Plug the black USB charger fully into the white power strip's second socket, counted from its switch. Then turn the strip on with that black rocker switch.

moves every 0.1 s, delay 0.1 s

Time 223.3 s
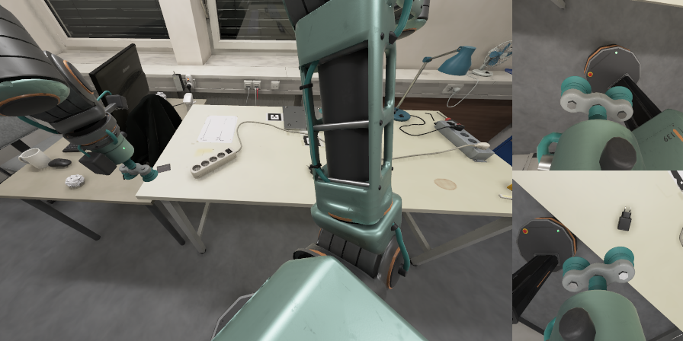C547 R559564380490599507557499582040e524496317 L443570316511599507597491479040e418505240

hold
R501504500500498500500 L498497498500499500500
R503510501500495499500 L494492494500498500500
R507522503500489498500 L487483488500497500500
R511534504501483498500 L480473482500495500500
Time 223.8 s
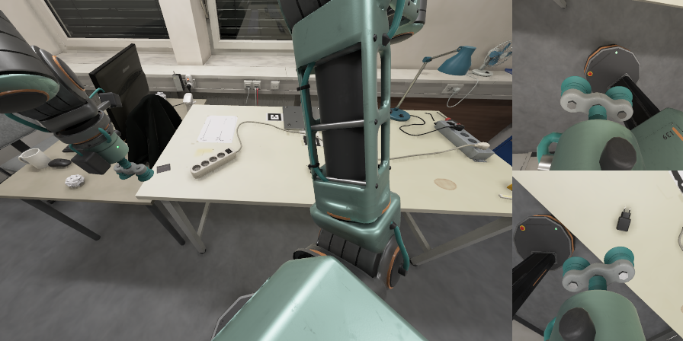C547 R560569380491599506549499587040e522499321 L440566314511599507598491481040e418503237

R514543505501479497500 L476468478500493500500
R516548505501476497500e493528536 L476466477500493500500
R517550506500475497500e495531538 L480472481499494500500
R517550506500475497500e499532536 L486481487499496500500
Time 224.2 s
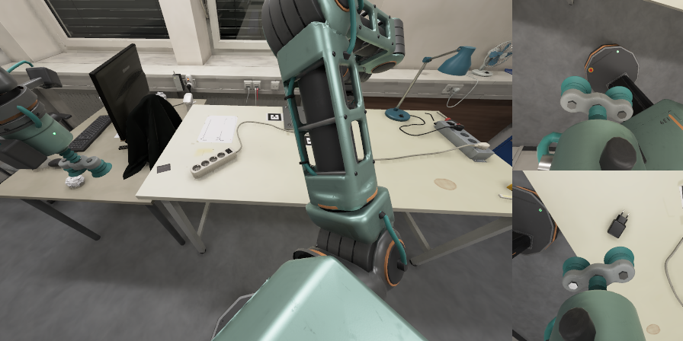C547 R566587382493600505521497598040e521506332 L431554306510599509599491490040e418499228

R517550507500475497500e501533534 L492490494
R517550507500474497500 L497496498500499500500
R516550506500474497500
R516550505500475497500
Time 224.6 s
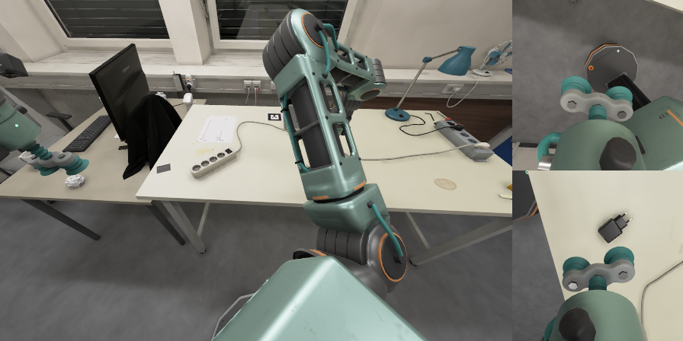C547 R574612386497600501478498597040e522525350 L428550303510599509599491493040e419497223

R515548505500477497500e506538525
R514545504500480498500e507538522
R510536503500486499500
R506524502500492499500
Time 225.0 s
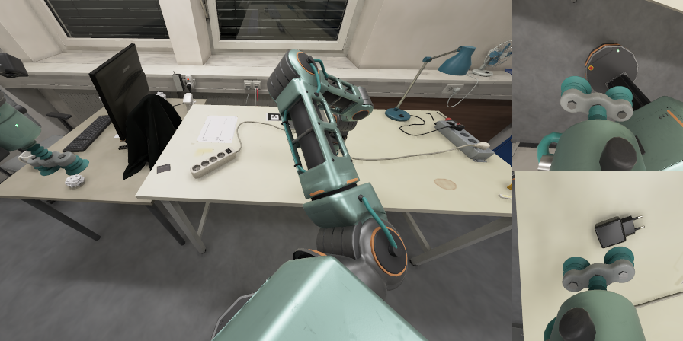C547 R580631388499600500450500587040e526540359 L428550303510599509599491493040e419496223

R503512500500496499500
R501504499
hold
hold
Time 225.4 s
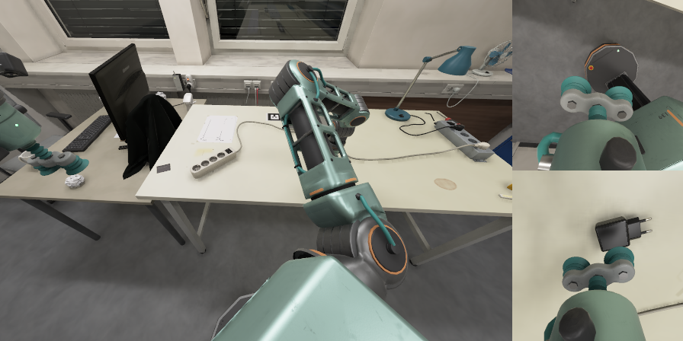C547 R581634388500600500447500585040e526542361 L428550303510599509599491493040e419496224

R500501500
R499506500
R499513500
R499521500
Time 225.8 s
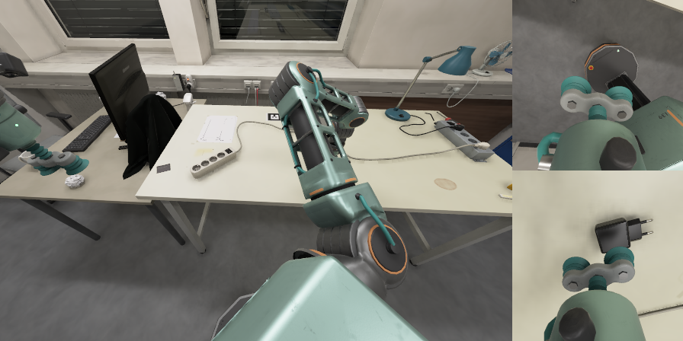C547 R581637388500600500447500585040e527544361 L428550303510599509599491493040e419496224

R499527500500499500460
R499524500
R500518499
R500511499
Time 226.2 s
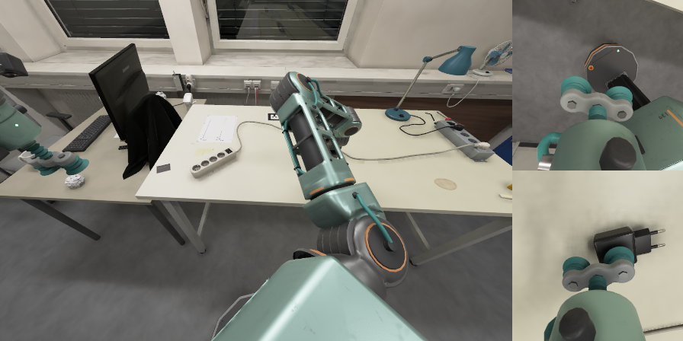C547 R580647388500600500446500584000e528550363 L428550303510599509599491493040e419496223

R500506499
hold
hold
hold
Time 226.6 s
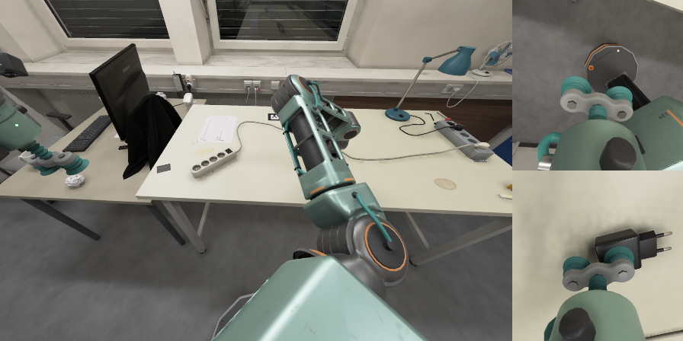C547 R580649388499600502446498584000e528551364 L428550303510599509599491493040e419496224

R500495500e495500499
R500488500e495496498
R500478500e495490496
R500472500
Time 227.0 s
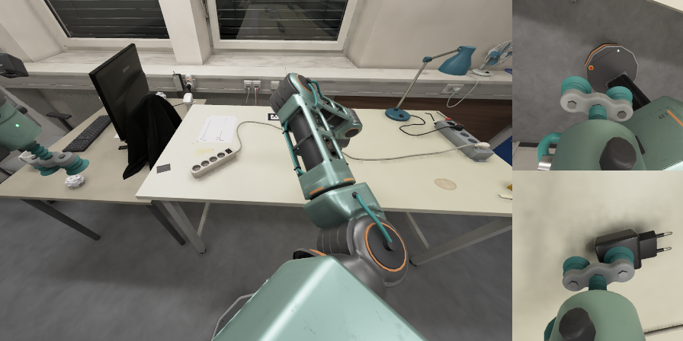C547 R580644388499600502446498584000e527548363 L428550303510599509599491493040e419497223

R499476499
R500484499
R500492500
hold
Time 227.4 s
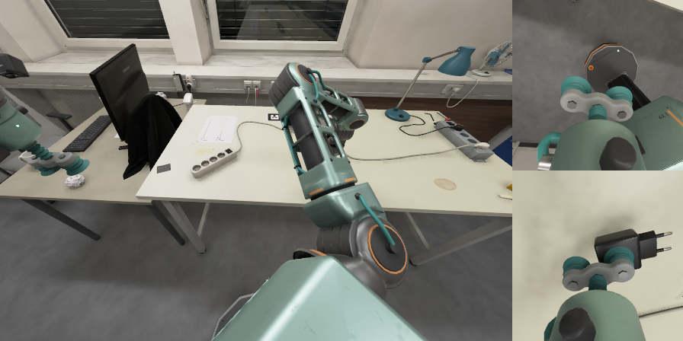C547 R580636388499600502446498584000e526543361 L428550303510599509599491493040e419497224

R500499500497500498500
hold
R500500500497500498500
hold
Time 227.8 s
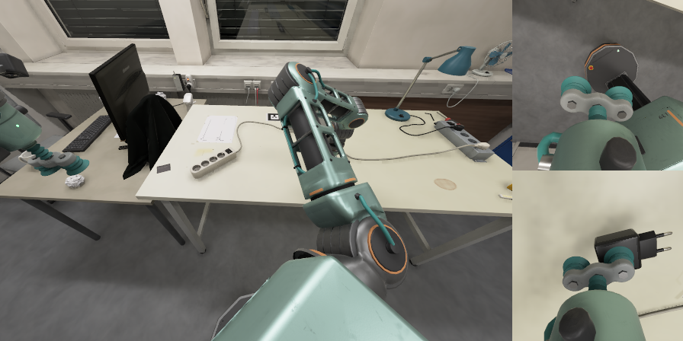C547 R580636388500600501446499584000e526543361 L428550303510599509599491493040e419497224

hold
hold
Re511483496
Re522468491
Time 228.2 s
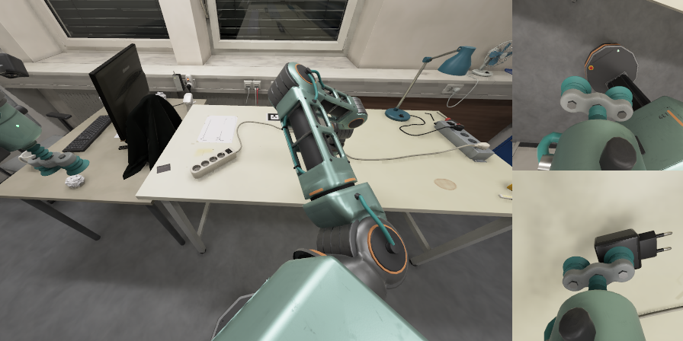C547 R580636388500600500446500584000e526543361 L428550303510599509599491493040e419497223

Re533456486
R500500499e546444480
R499498498497500499500e539462483
R500499499e533476486
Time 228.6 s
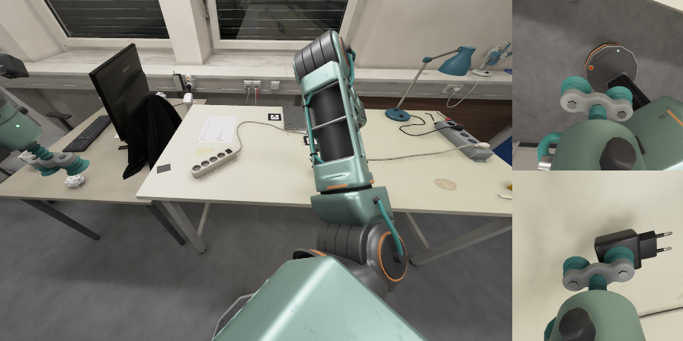C547 R580636388499600500447499585000e541526355 L428550303510599509599491493040e419497224

Re535480486
Re536484486
Re537488487
Re538493487
